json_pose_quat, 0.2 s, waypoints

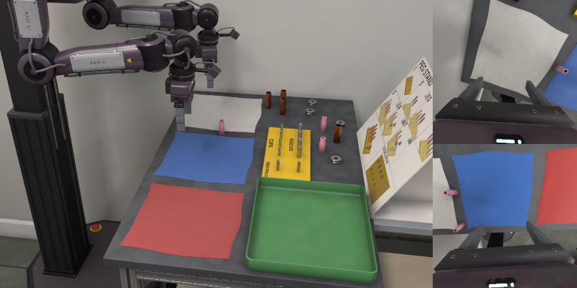R 392 -121 968, 0 0 -100, 4 -100 0, 94. L 400 217 945, 0 0 -100, 26 -97 0, 94. Base. Camera 679 -1306 1604, -14 85 -51, 99 16 -1
{"right": {"position": [0.392, -0.121, 0.968], "rotation": [0.000, 1.000, 0.021, -0.002], "gripper": 0.094}, "left": {"position": [0.400, 0.217, 0.945], "rotation": [0.001, -0.991, -0.130, -0.001], "gripper": 0.094}, "base": [0.000, 0.000, 0.000]}

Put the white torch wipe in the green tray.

{"right": {"position": [0.406, -0.117, 0.950], "rotation": [-0.001, 1.000, 0.030, 0.001], "gripper": 0.089}, "left": {"position": [0.406, 0.218, 0.944], "rotation": [0.001, -0.980, -0.199, 0.000], "gripper": 0.089}}
